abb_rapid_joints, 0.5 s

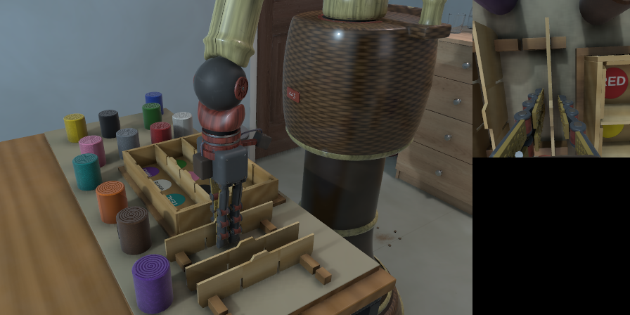R joints -32 42 44 69 0 25 25, 535 316 800, 0 0 -100, 14 -99 0, 22. Torso joints 367. Base. Camera 757 877 1257, -36 -81 -45, -91 41 0
MoveAbsJ [-32.1,42.0,44.2,68.7,-0.3,24.6,24.6], vmax, fine, tool0;
g_MoveTo 22.0;
Set_torso [367.0];
Set_base [0.0,0.0,0.0];

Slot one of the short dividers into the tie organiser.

MoveAbsJ [-32.1,42.1,44.1,68.7,-0.4,24.7,24.6], vmax, fine, tool0;
g_MoveTo 0.0;
